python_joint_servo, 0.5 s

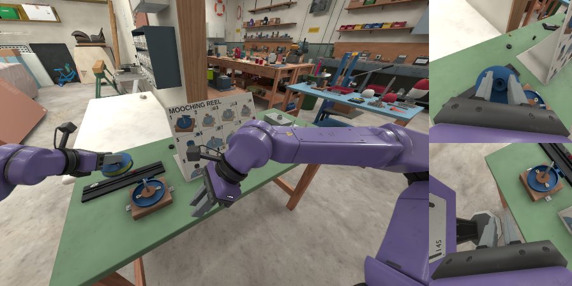R joints 140 53 70 130 122 65 -41, 333 -28 162, -1 59 -81, 100 1 0, 18. L joints 121 71 73 114 75 53 4, 590 231 161, 71 -39 -59, -48 -88 0, 34. Torso joints 613. Base. Camera 135 -21 495, 79 -20 -58, -25 -97 0
right.servo_j([2.437, 0.919, 1.228, 2.265, 2.126, 1.128, -0.720])
right.gripper.move(0.018)
left.servo_j([2.120, 1.241, 1.268, 1.983, 1.316, 0.924, 0.074])
left.gripper.move(0.034)
torso.move(0.613)
base.move(0.000, 0.000, 0.000)

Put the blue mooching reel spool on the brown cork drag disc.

right.servo_j([2.438, 0.919, 1.228, 2.266, 2.124, 1.128, -0.718])
left.servo_j([2.161, 1.436, 1.316, 2.078, 1.646, 1.036, -0.422])
left.gripper.move(0.025)
